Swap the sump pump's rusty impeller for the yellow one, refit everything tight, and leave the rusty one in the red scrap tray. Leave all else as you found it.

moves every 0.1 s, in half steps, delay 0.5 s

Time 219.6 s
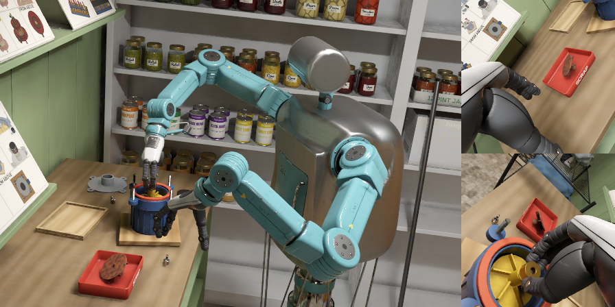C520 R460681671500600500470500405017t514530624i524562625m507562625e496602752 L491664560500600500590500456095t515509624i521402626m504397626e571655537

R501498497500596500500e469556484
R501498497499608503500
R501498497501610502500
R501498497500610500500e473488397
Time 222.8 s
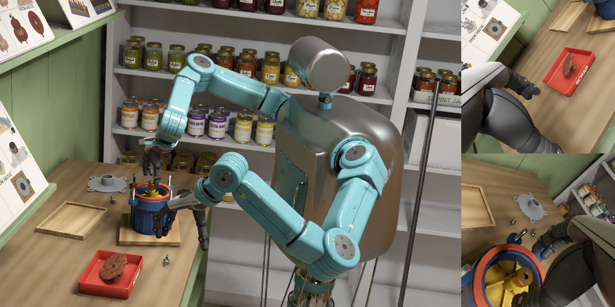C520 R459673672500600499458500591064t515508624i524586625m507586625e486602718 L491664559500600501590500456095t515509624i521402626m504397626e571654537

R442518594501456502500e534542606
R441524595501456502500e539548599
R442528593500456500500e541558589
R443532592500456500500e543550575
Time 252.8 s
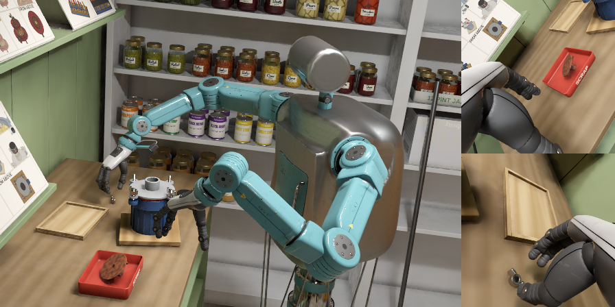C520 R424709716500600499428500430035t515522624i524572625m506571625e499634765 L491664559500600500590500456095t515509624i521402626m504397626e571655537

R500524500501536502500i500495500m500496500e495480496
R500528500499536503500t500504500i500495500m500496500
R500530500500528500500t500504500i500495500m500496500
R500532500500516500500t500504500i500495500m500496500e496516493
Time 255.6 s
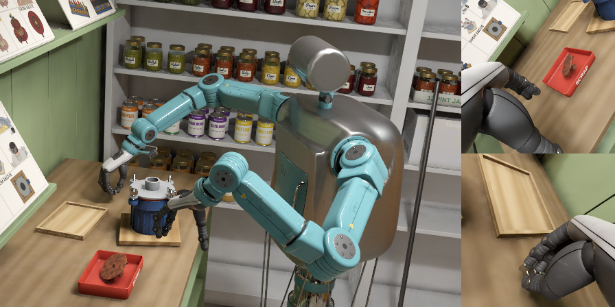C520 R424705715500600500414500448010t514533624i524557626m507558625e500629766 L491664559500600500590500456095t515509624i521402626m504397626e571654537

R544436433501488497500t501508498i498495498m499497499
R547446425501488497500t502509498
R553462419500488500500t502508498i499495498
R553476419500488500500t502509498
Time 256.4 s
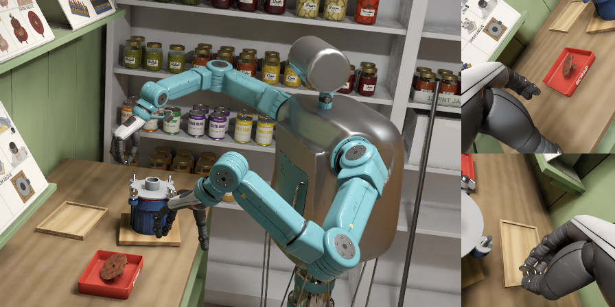C520 R437674695500600501424500435009t515533624i524556625m506558625e501619767 L491664559500600500590500456095t515509624i521402626m504397626e571655537

hold
hold
R497502499i499495498
R498504496
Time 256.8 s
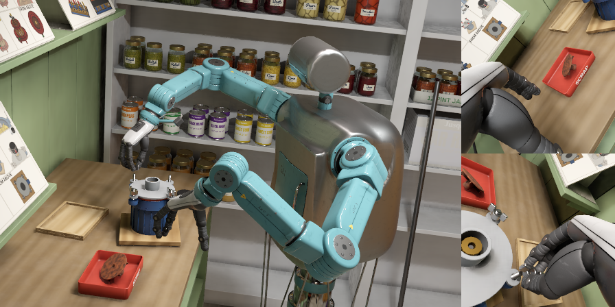C520 R445674683500600501429500430009t515533624i524556625m506558625e498616763 L491665559500600500590500456095t515509624i521402626m504397626e571655537

R499512498
R500518500
R500520500
R500520500
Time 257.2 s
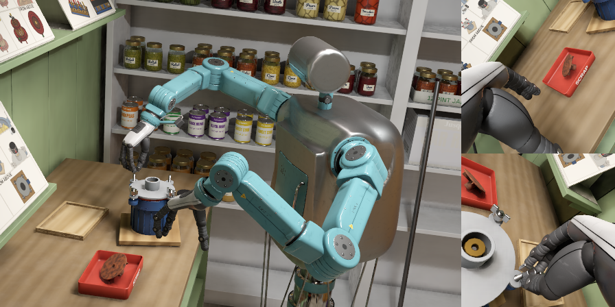C520 R445674682500600500429500430010t515533624i524556626m506558625e498616762 L491664559500600500590500456095t515509624i521402626m504397626e571655537

R500520500
R500516500
hold
hold
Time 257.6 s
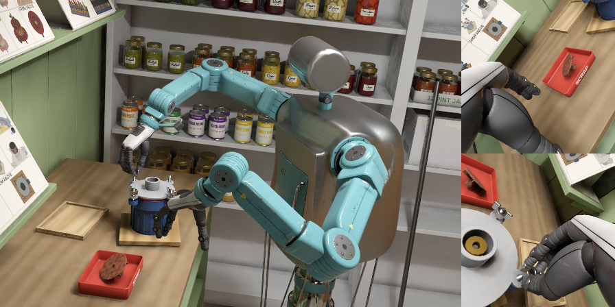C520 R445677682500600500429500430009t515532624i524556625m506558625e497617762 L491664559500600500590500456095t515509624i521402626m504397626e571655537

hold
R500502500500498500500t501503499i500498499m500499499
Rt500499500i500499500m500499500
R500500500500498500500i500501500m500501500
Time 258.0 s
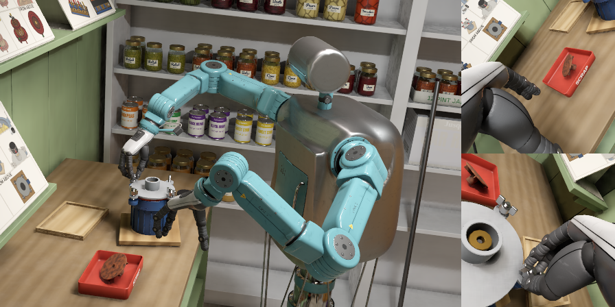C520 R445681682500600500429500430010t515532624i524556625m506558625e497618762 L491664559500600500590500456095t515509624i521402626m504397626e571655537

Rt500499500i500502500m500502500
R500500500500498500500t500498500i500503500m500503500
Rt500497500i500503500m500504500
R500496500t501492500i500511500m500509500
R500488500t501491500i500513500m500511500
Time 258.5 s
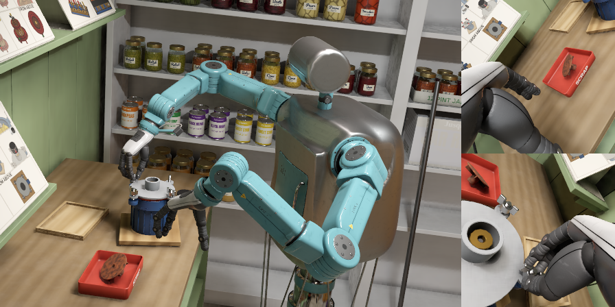C520 R445681682500600500429500429011t514531624i524557625m506558625e497618762 L491664559500600500590500456095t515509624i521402626m504397626e571655537

R500468500t501494500
R502452508
R511458539
R521478577
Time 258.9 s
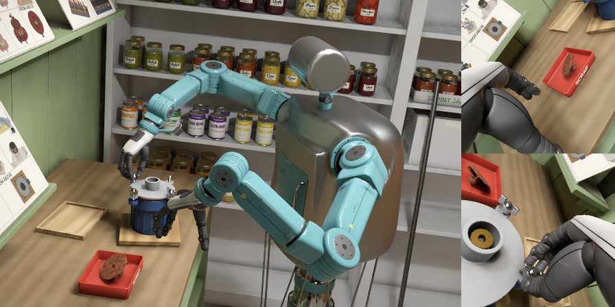C520 R445681682500600500430500428017t514529624i524560625m506562625e497618762 L491664559500600500590500456095t515509624i521402626m504397626e571655537

R527502598500502500500
R529524602
R529546597
R526562590
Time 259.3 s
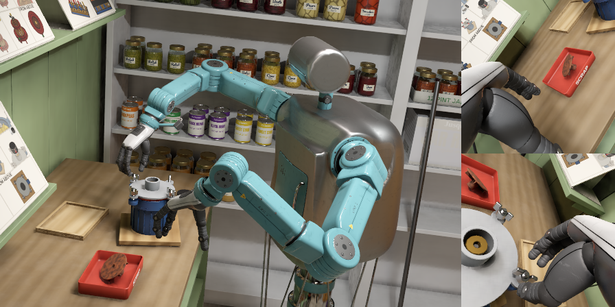C520 R446674683500600500430500428035t515522624i524572625m506571625e500617765 L491664559500600501590500456095t515509624i521402626m504397626e571655537

R523576580500502500500
R520584571
R517592561502502499500
R514594554502502499500
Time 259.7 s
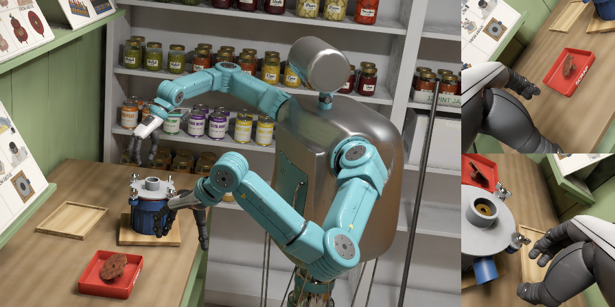C520 R452675703499600500430499429035t515522624i524572625m506572625e515624780 L491664559500600501590500456095t515509624i521402626m504397626e571655537

R511584539
R507566528500502500500
R503538514
hold
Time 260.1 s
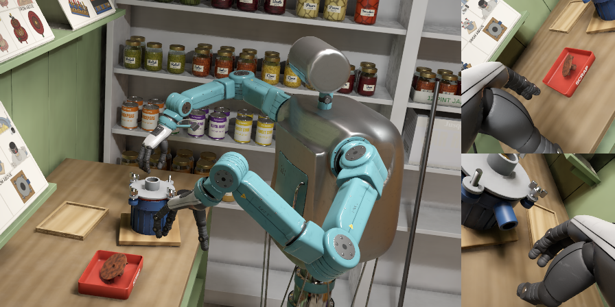C520 R457692720499600500429499430035t515522624i524572625m506572625e526630786 L491664559500600501590500456095t515509624i521402626m504397626e571655537

hold
hold
hold
R500514500500514500500t500504500i500497500m500498500
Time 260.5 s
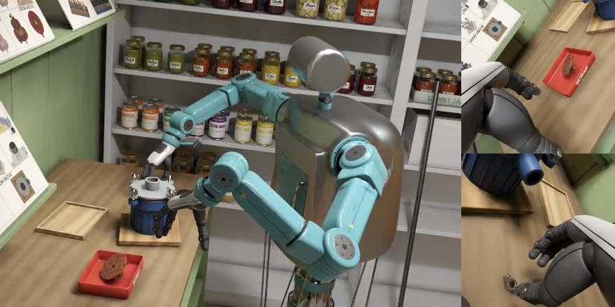C520 R459707727500600500428500430035t515522624i524572625m506572625e527632787 L491664559500600500590500456095t515509624i521402626m504397626e571655537

R503528501500526500500t500506500i500495500m500496500
R503534501500524500500t500506500i500495500
R500532500500516500500t500505500i500495500m500496500
R500530500500508500500t500504500i500495500m500496500
R500526500t500504500i500495500m500496500
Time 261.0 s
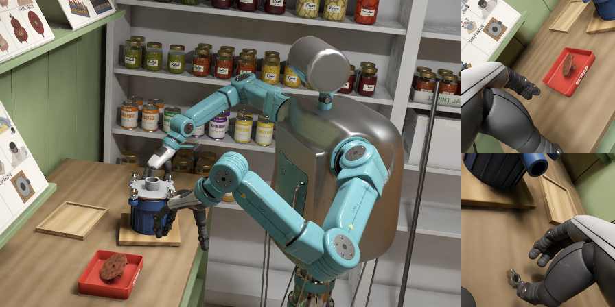C520 R459709728500600500428500431035t515522624i524572625m506572625e527632787 L491664559500600500590500456095t515509624i521402626m504397626e571655537

R501516502t500504500i500494500m500496500
Rt500504500i500494500m500496500
Rt500504500i500494500m500496500
R500500500t500504500i499494500m500496501
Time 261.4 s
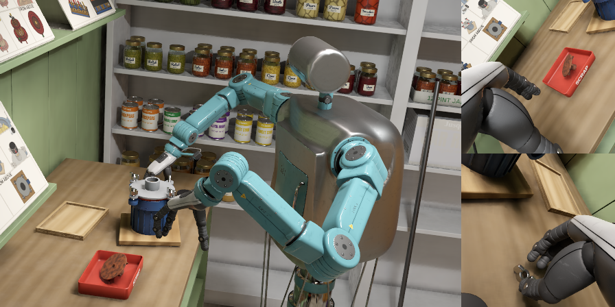C520 R459716728500600500418500443023t515528624i524566625m506567625e524633785 L491664559500600500590500456095t515509624i521402626m504397626e571655537

Rt500499500i499499500m500496501
Ri499500499m500495500
Rm500494500
Rt500505499i500496499m500499499
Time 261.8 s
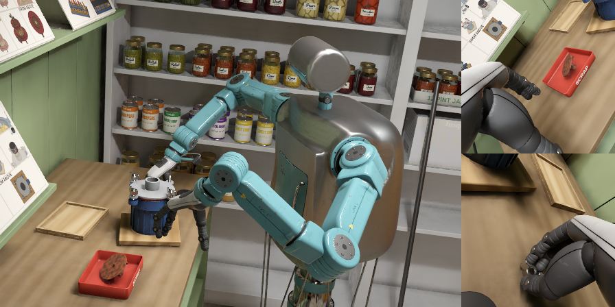C520 R459718728500600500417500444013t515532624i524560626m506562625e523633785 L491664559500600500590500456095t515509624i521402626m504397626e571655537

Rt500510498i499494499m500499499
Rt500509498
Rt501509498i499495499m500498499
hold
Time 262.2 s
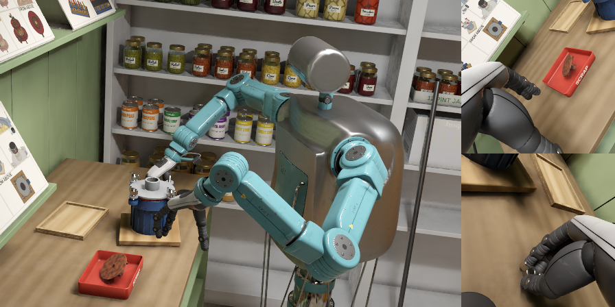C520 R459718728500600500417500444012t515531625i524559626m506558626e523633785 L491664559500600500590500456095t515509624i521402626m504397626e571655537

hold
R500494500i499494498
R500484500
R499458498500498500500
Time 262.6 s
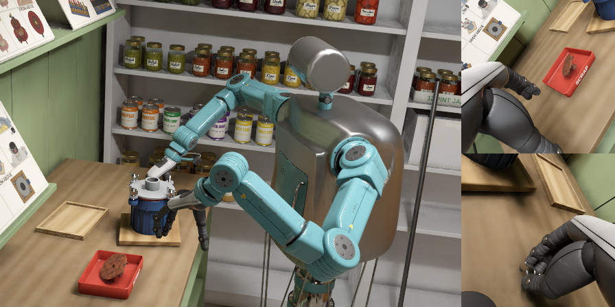C520 R459718728500600500417500444010t514533625i524558626m506557626e523633785 L491664559500600500590500456095t515509624i521402626m504397626e571655537

R502432495500496500500t502508498
R503412485500494500500
R508404476500492500500t502509498
R512404462500492500500t502510497i498493497m500497498
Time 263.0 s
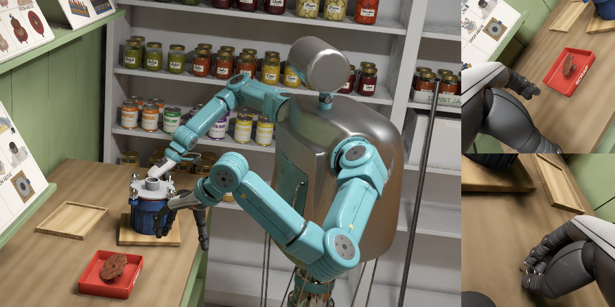C520 R459718728500600500417500444009t514533625i524557626m506557626e524633785 L491664559500600500590500456095t515509624i521402626m504397626e571655537

R516410452500492500500t503511497m500496498
R520418438499492498500
R524428427499492498500m500497499
R525440418500492500500
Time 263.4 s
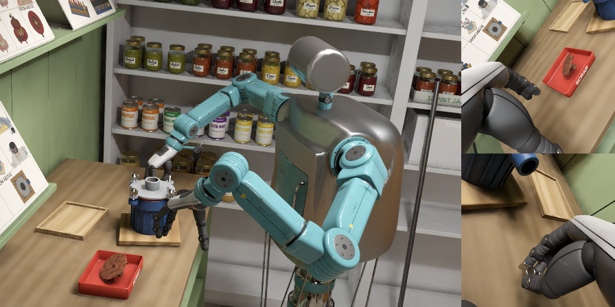C520 R460703726500600500419500441009t514533625i524557626m506557626e529631788 L491664559500600500590500456095t515509624i521402626m504397626e571655537

R527448412500492500500
R530458409500492500500e436472463
R530468409500492500500e435468457
R525488425500492500500
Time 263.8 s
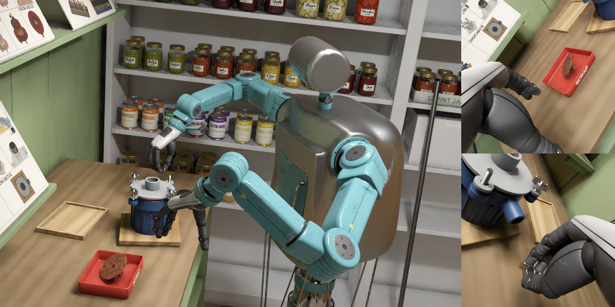C520 R463684715500600500423500436009t515533625i524557626m506557625e526629786 L491664559500600500590500456095t515509624i521402626m504397626e571655537

R517508449
R509510473497498499500
hold
hold
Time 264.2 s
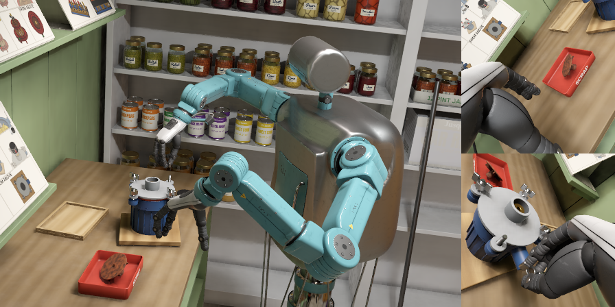C520 R468674698500600500426500432009t515533625i524557626m506557625e516626781 L491664559500600500590500456095t515509624i521402626m504397626e571655537

hold
R500502500
R499506498
R499512498
